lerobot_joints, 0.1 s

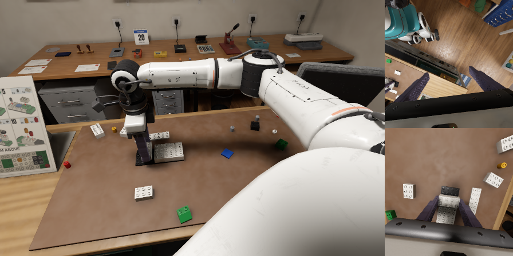R joints 81 39 -86 86 -97 88 -8, 519 -210 913, 0 0 -100, 83 -56 0, 62. L joints 2 132 25 95 137 -106 21, 332 376 1275, 0 0 -100, 0 100 0, 128. Torso joints 397. Base. Head -43 43. Camera 131 -56 1372, 54 -50 -68, -68 -73 0
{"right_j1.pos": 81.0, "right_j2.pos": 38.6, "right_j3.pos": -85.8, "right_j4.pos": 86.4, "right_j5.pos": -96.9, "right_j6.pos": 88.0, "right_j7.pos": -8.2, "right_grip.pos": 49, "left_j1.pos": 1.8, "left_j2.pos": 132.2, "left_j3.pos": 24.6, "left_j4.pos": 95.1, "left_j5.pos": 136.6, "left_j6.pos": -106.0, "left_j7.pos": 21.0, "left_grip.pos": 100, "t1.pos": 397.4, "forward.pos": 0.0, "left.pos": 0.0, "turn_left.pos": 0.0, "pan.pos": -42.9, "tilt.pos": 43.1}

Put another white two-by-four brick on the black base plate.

{"right_j1.pos": 80.6, "right_j2.pos": 38.7, "right_j3.pos": -85.9, "right_j4.pos": 86.3, "right_j5.pos": -97.1, "right_j6.pos": 87.5, "right_j7.pos": -8.2, "right_grip.pos": 41, "left_j1.pos": 1.8, "left_j2.pos": 132.2, "left_j3.pos": 24.6, "left_j4.pos": 95.1, "left_j5.pos": 136.6, "left_j6.pos": -106.0, "left_j7.pos": 21.0, "left_grip.pos": 100, "t1.pos": 397.5, "forward.pos": 0.0, "left.pos": 0.0, "turn_left.pos": 0.0, "pan.pos": -42.8, "tilt.pos": 43.1}
